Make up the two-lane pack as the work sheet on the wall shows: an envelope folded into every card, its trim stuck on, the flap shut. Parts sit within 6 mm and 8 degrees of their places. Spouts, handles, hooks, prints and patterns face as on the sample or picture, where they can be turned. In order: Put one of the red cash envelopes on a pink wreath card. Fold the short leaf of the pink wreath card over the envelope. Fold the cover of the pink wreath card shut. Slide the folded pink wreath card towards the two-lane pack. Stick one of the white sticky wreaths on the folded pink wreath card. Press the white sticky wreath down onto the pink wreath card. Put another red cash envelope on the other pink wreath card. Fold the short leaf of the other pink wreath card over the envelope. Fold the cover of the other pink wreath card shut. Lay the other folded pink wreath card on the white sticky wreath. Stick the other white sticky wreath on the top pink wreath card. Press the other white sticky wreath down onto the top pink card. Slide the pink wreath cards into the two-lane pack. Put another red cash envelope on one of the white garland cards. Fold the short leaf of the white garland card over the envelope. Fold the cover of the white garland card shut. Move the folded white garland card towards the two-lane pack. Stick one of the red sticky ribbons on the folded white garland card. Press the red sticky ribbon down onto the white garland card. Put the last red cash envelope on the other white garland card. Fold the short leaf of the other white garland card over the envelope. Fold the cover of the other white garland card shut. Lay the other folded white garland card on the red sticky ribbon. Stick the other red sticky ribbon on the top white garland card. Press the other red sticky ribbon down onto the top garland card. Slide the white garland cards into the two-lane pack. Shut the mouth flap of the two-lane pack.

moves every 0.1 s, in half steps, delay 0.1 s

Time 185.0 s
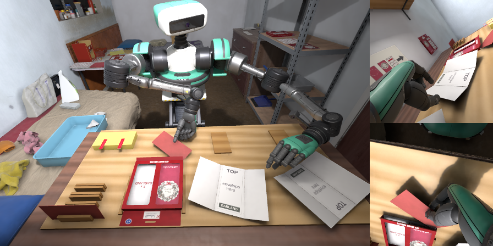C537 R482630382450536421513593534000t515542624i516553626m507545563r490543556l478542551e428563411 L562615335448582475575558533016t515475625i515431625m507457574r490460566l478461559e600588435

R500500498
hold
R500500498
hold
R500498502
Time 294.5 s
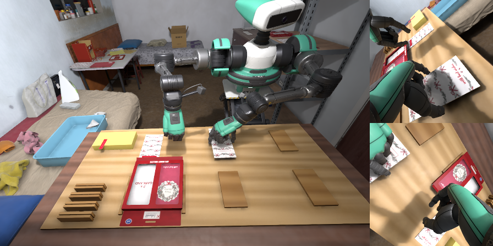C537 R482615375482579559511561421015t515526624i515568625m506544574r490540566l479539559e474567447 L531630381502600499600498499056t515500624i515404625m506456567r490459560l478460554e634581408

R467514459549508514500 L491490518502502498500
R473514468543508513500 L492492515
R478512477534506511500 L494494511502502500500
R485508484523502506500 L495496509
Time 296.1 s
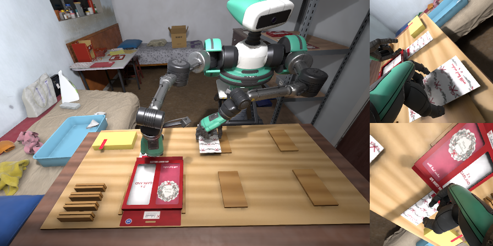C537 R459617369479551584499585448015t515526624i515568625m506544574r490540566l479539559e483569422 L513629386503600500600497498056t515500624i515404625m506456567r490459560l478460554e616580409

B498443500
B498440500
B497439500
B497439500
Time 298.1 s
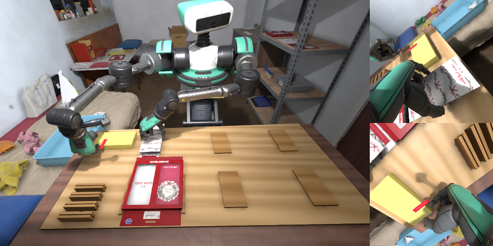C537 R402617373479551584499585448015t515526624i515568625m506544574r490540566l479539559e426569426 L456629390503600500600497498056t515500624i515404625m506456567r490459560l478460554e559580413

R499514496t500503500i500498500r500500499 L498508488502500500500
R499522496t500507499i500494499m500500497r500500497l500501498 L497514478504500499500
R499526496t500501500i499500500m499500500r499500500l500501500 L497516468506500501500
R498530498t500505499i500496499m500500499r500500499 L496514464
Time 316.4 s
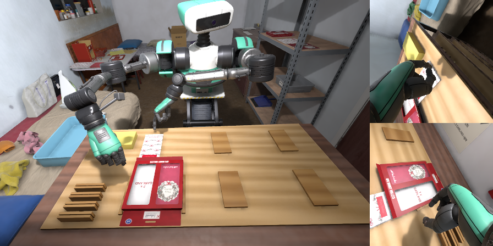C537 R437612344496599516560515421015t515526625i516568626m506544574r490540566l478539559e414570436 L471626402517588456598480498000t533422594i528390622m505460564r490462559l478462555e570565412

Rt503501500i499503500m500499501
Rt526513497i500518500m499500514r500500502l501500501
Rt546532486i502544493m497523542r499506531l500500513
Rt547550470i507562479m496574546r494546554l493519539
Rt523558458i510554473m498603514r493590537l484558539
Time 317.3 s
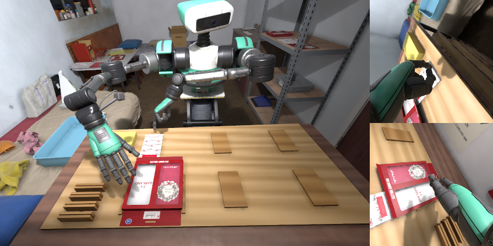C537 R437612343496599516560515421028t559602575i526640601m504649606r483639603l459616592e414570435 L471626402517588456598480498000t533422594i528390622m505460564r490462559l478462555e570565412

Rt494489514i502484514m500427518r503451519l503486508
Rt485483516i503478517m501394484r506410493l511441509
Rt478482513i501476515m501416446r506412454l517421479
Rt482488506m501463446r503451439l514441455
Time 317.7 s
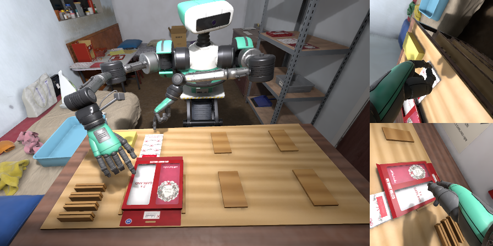C537 R437612344496599516560515421000t543586593i529618617m505545595r489547600l469558599e414570436 L471626402517588456598480498000t533422594i528390622m505460564r490462559l478462555e570565412

Rt489493501i500491504r501490460l508479457
Rt497497500m500500493l503499480
Rt499498500m500501494r500501496l501501494
R506504499 L500502502498500500500
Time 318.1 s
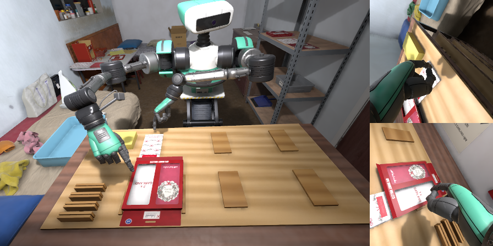C537 R437612344496599516560515421000t533579594i529610621m505540567r490538560l478537555e414570436 L471626402517588456598480498000t533422594i528390622m505460564r490462559l478462555e570565412

R514514500m500500497 L501508504496502501500
R530530499 L499516506494502499500
R549548500 L500524502488502500500
R561562500 L499522496484502501500
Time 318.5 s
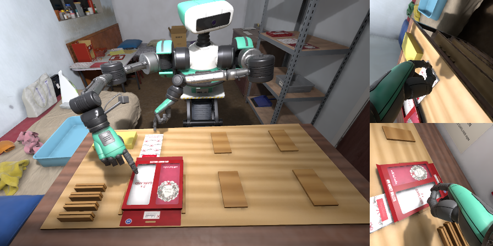C537 R443617343496599516560515421000t533578594i529610621m505540564r490538559l478538555e414572435 L471629402516586452598480498000t533422594i528390622m505460564r490462559l478462555e570565412

R559568501e505518495 L499514484482504501500
R545558501 L499506472480504499500
R527542502 L500502460476504500500
R511526504 L500500449474504500500e498490502
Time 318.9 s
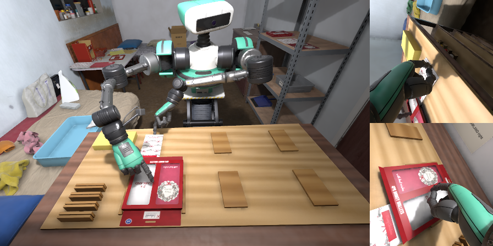C537 R452629344496599516560515421000t533578594i529610621m505540564r490538559l478538555e415575434 L471630397515578440598480498000t533422594i528390621m505460564r490462559l478462555e569566412

R503516504 L499502441472504501500
R500508502 L498502438470504501500i501500500
L498504438470506501500
L500502435472506501500
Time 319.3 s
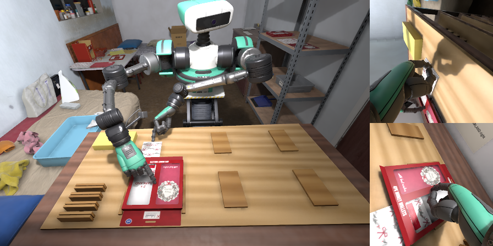C537 R452630344497599515560514421000t533578594i529610621m505540564r490538559l478538555e415576434 L471630384512565425598480498000t533422594i529390621m505460564r490462559l478462555e569565412

L501502433472506501500
L500502435472506501500e498508498
L500502437474504500500e496508499
L499500443480504501500e496510499
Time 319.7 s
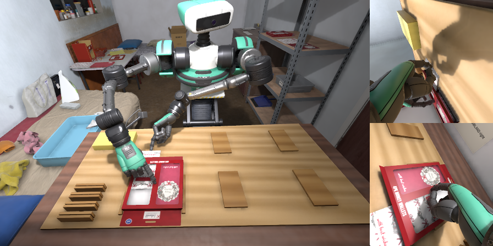C537 R452630344497599514560513421000t533578594i529610621m505540564r490538559l478538555e415576434 L471630371509549414598480498000t533422594i529390621m505460564r490462559l478462555e568567412

L498500450488502500500e498510500
L499500456494502501500e498506500
L500500462i500501500
L501502465498500500500
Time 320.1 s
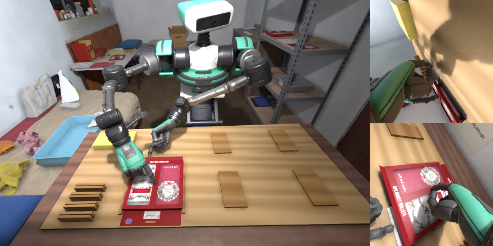C537 R452630344497599514560513421000t533578594i529610621m505540564r490538559l478538555e415576434 L470629362507544411598480498000t533422594i529390621m505460564r490462559l478462555e568569412

Ri500499501 L499500472
L498500476500500500500
L499498480i500499500
L501498482
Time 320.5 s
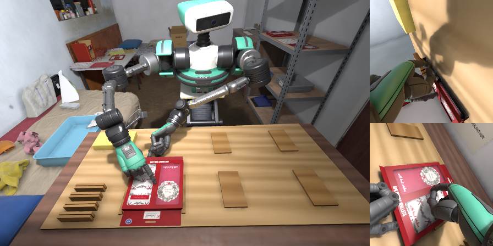C537 R452630344497599514560513421000t533578594i529610622m505540564r490538559l478538555e415576434 L470629357507544411598480498000t533422594i529390621m505460564r490462559l478462555e567569412

Ri500500499 L502500486i499500500
L502500486i498501500
Ri501499500
Ri501498501 L503500491i497502501
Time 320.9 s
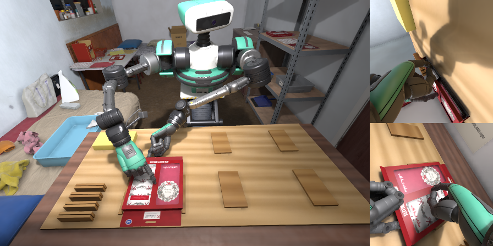C537 R452630344497599515560513421000t533578594i528611620m505540564r490538559l478538555e415576434 L470629356506545411598480496000t533422594i531389620m505460564r490462559l478462555e568569412

L502502498
Ri501497501 L503502504
L502500512i497503501
L502498522
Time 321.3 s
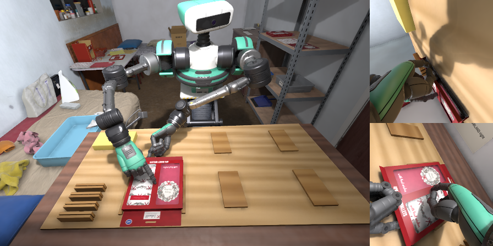C537 R452630344497599514560513421000t533578594i529610621m505540564r490538559l478538555e415576434 L470629357507544411598480497000t533422594i529389621m505460564r490462559l478462555e568570412

Ri500498501 L501494534504498499500
L508488535512496500500e506476501
L513478530524494500500i501499500
L517474519530494499500i502499500
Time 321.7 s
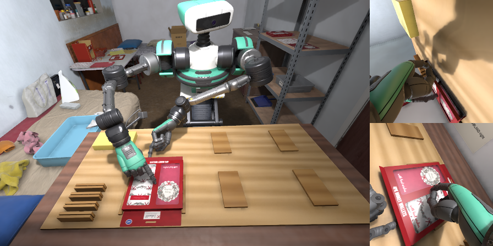C537 R452630344497599514560513421000t533578594i529610621m505540564r490538559l478538555e415576434 L472627364509551414598480498000t533422594i527391622m505460564r490462559l478462555e569566412

L516474510530494499500
Ri500497501 L511480502524496498500
hold
L500498500
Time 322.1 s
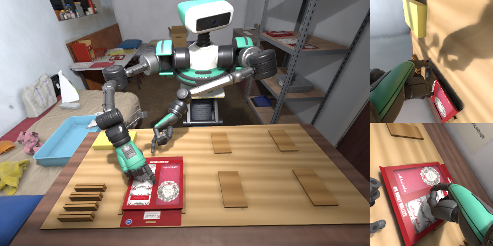C537 R453630344497599514560513421000t533578594i529610621m505540564r490538559l478538555e415576434 L474624366512564424598480498000t533422594i529390622m505460564r490462559l478462555e571561412

hold
hold
L506494487506498501500
L510490476514496502500
L514490463520496501500
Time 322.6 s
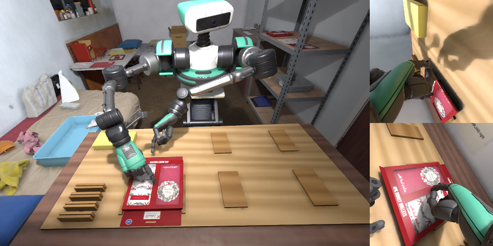C537 R453630344497599514560513421000t533578594i529610621m505540564r490538559l478538555e415576434 L475624364512566426598480498000t533422594i529390622m505460564r490462559l478462555e572561412

Ri500497502 L514500463520496499500
L512510474514498500500
L504520489
Ri500497501 L502526500494500501500e496504499
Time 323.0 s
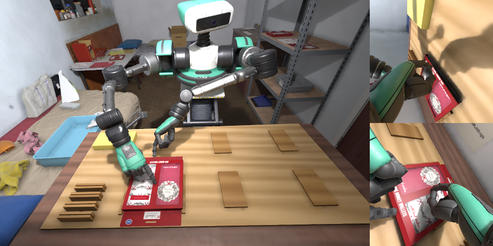C537 R452630344497599514560513421000t533578594i529610622m505540564r490538559l478538555e415576434 L477624359514574434598480498000t533422594i529390622m505460564r490462559l478462555e572562412

Ri500496501 L502526502482502499500
L500522500471504499500
Ri500497501 L499518496465506499500
Ri500498500 L501512492470506501500
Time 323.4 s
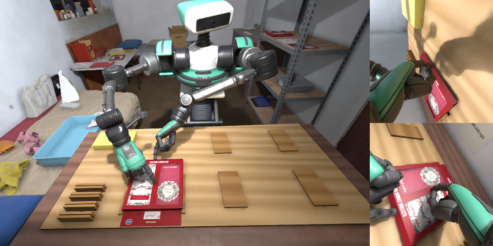C537 R453630344497599514560513421000t533578594i529610622m505540564r490538559l478538555e415576434 L477628359512565425598480499000t533422594i529390621m505460564r490462559l478462555e572564412

L500506488480504501500
L500502486490502500500
L502500486
Li497501500
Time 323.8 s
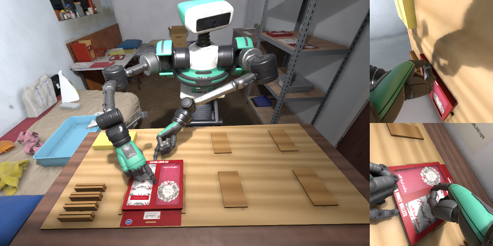C537 R453630344497599515560513421000t533578594i529610621m505540564r490538559l478538555e415576434 L477629358508555417598480497000t533422594i531389621m505460564r490462559l478462555e573566412

L502502488i496502501
L500502488
Li495503502
Li494503501
R500508500i501497502 Li494503501
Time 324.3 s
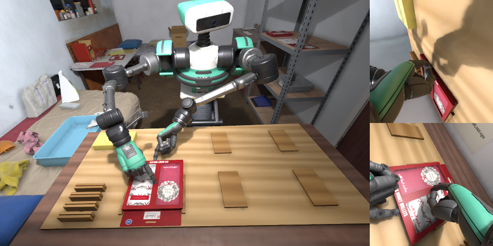C537 R453630344497599515560513421000t533578594i529610621m505540564r490538559l478538555e415576434 L477629358508555417598480496000t533422594i531389621m505460564r490462559l478462555e574566412

R498512502 L502500486i494504501
R499518506 L501500484
R500528510i501498501 L501500480i494504502
R500532512i501496501 L500500478i493504502
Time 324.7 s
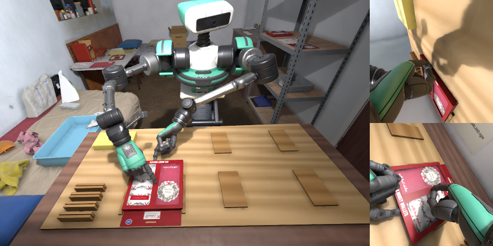C537 R453631345498599513560512421000t533578594i528612621m505540564r490538559l478538555e414576435 L477629358507556417598480495000t533422594i531390621m505460564r490462559l478462555e573566412

R500536512 L502500475
R499534508 L502502475i492504502
Ri502491503 L502502475i491504502
hold
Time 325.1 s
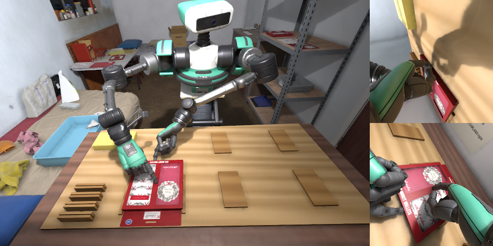C537 R453632346500599511560509420000t533578594i528616619m505540564r490538559l478538555e412577437 L477629357507556417598480494000t533422594i531389621m505460564r490462559l478462555e573566412

Ri502490504 Li491505502
Ri502489504 Li490505502
Ri501488504
hold
Ri499484506 Li490505501
Ri499484506 Li489505501
Ri499483506
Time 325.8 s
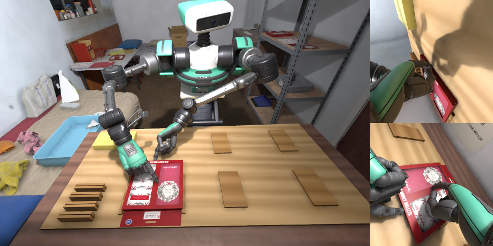C537 R453632346500599511560509420000t533578594i530615619m505540564r490538559l478538555e412577437 L477629357506556417598480494000t533422594i530389621m505460564r490462559l478462555e573566412

Ri499485505 Li489506502
Ri499484505 Li489507502
Ri499483506
hold
Ri498483506 Li489508503
Ri498481506
Ri498480506
Ri498479506
Ri498478506 Li489508503
Ri498478506
Ri498477506 L502500473496488501500i489509503
